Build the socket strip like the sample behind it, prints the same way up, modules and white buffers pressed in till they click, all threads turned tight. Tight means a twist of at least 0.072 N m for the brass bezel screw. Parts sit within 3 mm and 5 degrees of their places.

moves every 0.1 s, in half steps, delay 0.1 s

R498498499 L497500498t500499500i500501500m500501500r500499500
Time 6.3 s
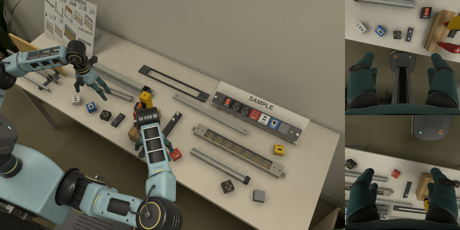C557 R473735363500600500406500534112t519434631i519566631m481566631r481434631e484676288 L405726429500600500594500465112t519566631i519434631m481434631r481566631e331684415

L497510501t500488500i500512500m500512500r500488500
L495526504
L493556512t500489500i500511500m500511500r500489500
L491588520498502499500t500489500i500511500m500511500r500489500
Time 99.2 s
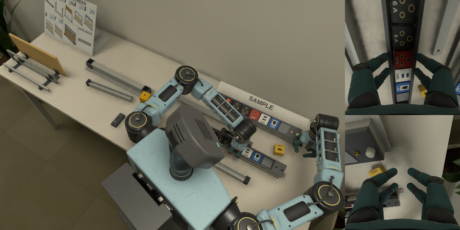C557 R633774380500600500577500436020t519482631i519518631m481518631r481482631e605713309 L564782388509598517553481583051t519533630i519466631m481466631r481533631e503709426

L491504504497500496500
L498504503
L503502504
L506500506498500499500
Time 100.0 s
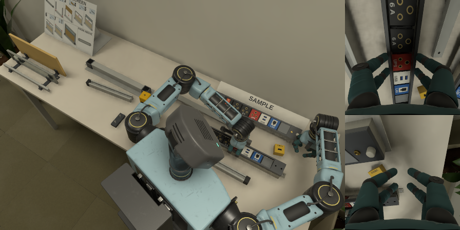C557 R632774380500600500577500436020t519482631i519518631m481518631r481482631e605713309 L564783390509599513553485584051t519533630i519466631m481466631r481533631e500710428

L503506506476500514500
L503510504483500511500
L500514500
L499514497
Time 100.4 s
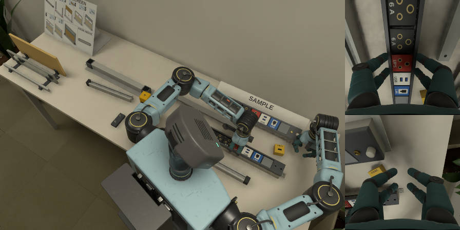C557 R632774380500600500577500436020t519482631i519518631m481518631r481482631e605713309 L565784390500600501553499585051t519533630i519466631m481466631r481533631e500712428

L499512497
hold
hold
hold
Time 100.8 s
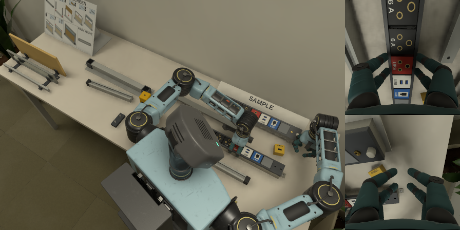C557 R632774380500600500577500436020t519482631i519518631m481518631r481482631e605713309 L564786390500600500553500585051t519533630i519466631m481466631r481533631e500714428

R485498498500512500500 Lt500478495i500536488m500536488r500466488
R466498499503528499500 L499498497t500492499i500513498m500513498r500488498
R433498502501558498500 L499496497t500501500i500499500m500499500r500501500
R403498501500584500500 Lt500503500i500497500m500497500r500503500
R380498502499602502500 L499488497t500505500i500495500m500495500r500505500
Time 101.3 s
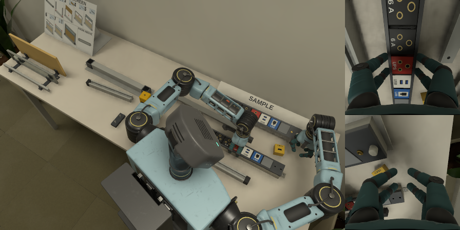C557 R628774380500600500568500427020t519482631i519518631m481518631r481482631e606713307 L564786390500600500553500585053t519534630i519465631m481465631r481534631e500714428

R375498502499606502500 L498480499t500506500i500494500m500494500r500507500
R396498502500590500500 L498468499
R423498503500566500500 L497462501i500498500m500498500r500503500
R455498503501538503500 L498460499t500501501
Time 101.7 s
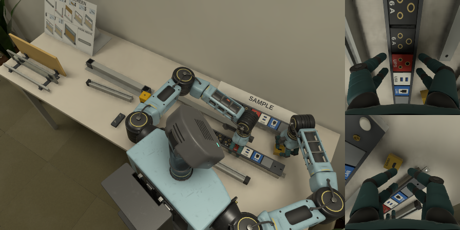C557 R610774381501600500519500402020t519482631i519518631m481518631r481482631e606714304 L565783390500600500553500585065t519540630i519459631m481459631r481540631e500712428

L497464498
L491466495
R497500498 L480470487
L456478473e482480513
